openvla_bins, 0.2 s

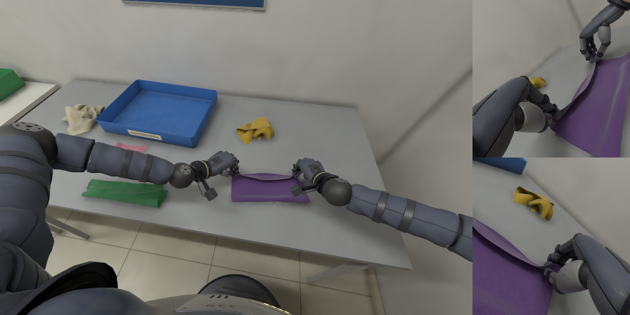R 228 69 718, -7 38 92, -10 -92 37, 0, tips 16 45 121, 21 58 124, 4 56 124, -12 55 122, -28 56 109. L -1 54 695, 39 39 83, -64 77 -6, 0, tips 13 -44 124, 22 -47 124, 4 -49 126, -13 -47 121, -28 -49 109. Base. Head 10 52. Camera 642, 0 -61 -79

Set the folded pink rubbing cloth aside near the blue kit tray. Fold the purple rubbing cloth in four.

129 127 119 120 119 128 0 128 129 128 128 128 128 128 128 128 128 128 128 128 128 128 127 129 124 118 121 120 0 128 128 128 128 128 128 128 128 128 128 128 128 128 128 128 128 128 128 128 128
